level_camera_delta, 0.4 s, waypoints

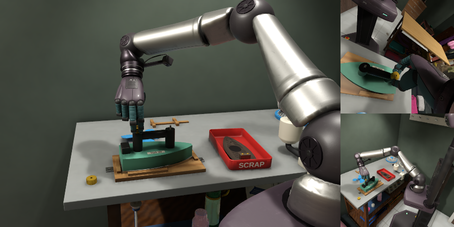R -87 298 760, 0 100 1, 4 1 -100, 18, tips 15 29 124, 24 61 126, 6 63 125, -10 40 62, -21 39 56. Base. Camera 426, 0 32 95, 100 -1 0

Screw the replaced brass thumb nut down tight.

R500500501500620501485t502512497i498493498m500493498r500500496l500500497 B500500500
